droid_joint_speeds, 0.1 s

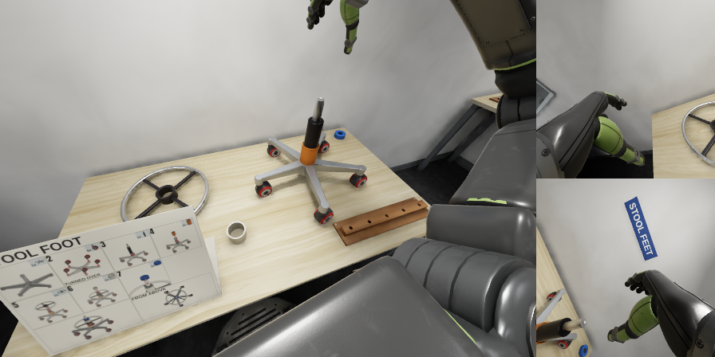R joints 129 69 -83 108 73 -82 12, 482 -359 553, 44 -36 -82, 88 33 33, 88, tips 15 -5 124, 21 98 125, 4 98 125, -13 98 121, -27 97 106. L joints 97 76 -60 121 60 -84 52, 479 359 461, 41 8 -91, -89 -18 -42, 96, tips 15 8 124, 24 -102 125, 7 -102 125, -10 -40 66, -22 -39 60. Torso joints 364. Base. Head -25 48. Camera 94 -31 631, 61 -28 -74, -42 -91 0

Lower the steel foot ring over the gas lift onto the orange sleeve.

[-0.01, -0.02, -0.01, -0.01, -0.01, 0.00, 0.01, 0.08, 0.000, 0.000, 0.000, 0.000, 0.000, 0.000, 0.000, 0.000, 0.000, 0.000, 0.000, 0.000, 0.000, 0.000, 0.000, -0.01, 0.00, -0.01, -0.02, 0.00, 0.02, -0.01, 0.01, 0.000, 0.000, 0.000, 0.000, 0.000, 0.000, 0.000, 0.000, 0.000, 0.000, 0.000, 0.000, 0.000, 0.000, 0.000, 0.000, 0.068, 0.264, 0.07, 0.00, 0.00]
